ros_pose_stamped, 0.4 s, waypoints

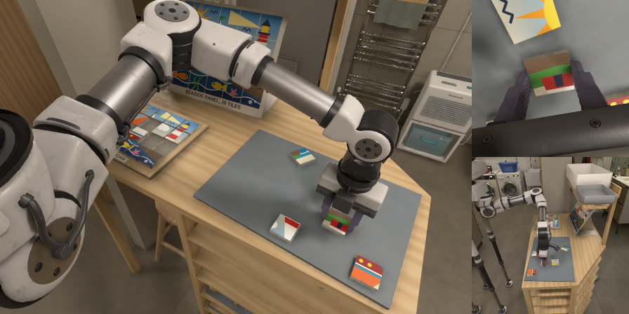R 627 -277 25, -1 0 -100, -10 -100 0, 47. Base. Camera 222 -266 539, 62 36 -69, 50 -87 -1
pose: {position: {x: 0.6269, y: -0.2766, z: 0.0247}, orientation: {x: 0.999, y: -0.048, z: -0.004, w: 0.001}}
gripper: {position: 0.0473}
base: {forward: 0.0000, left: 0.0000, turn_left: 0.000}

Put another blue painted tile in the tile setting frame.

pose: {position: {x: 0.6238, y: -0.2611, z: 0.0447}, orientation: {x: 0.995, y: -0.097, z: -0.004, w: 0.001}}
gripper: {position: 0.0425}
base: {forward: -0.0003, left: 0.0000, turn_left: 0.000}
